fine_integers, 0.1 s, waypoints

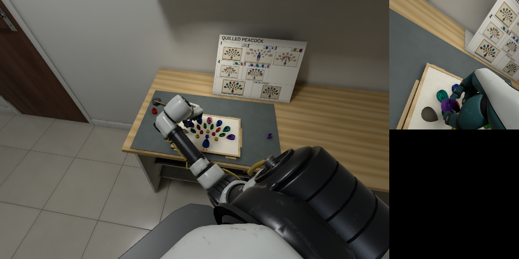R 460 -372 73, 0 0 -100, 44 -90 0, 12, tips 15 27 124, 15 64 126, 7 44 69, -10 41 61, -22 40 55. Base. Head -40 52. Camera 56 -52 700, 45 -40 -80, -65 -76 1
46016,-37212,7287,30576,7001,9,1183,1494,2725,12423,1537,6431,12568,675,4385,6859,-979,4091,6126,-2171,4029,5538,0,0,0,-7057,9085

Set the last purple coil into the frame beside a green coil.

46832,-34639,5194,30618,6869,32,0,1510,3157,12327,1589,6046,12472,666,4380,6893,-993,4026,6173,-2117,3953,5586,-1,0,1,-7000,9076
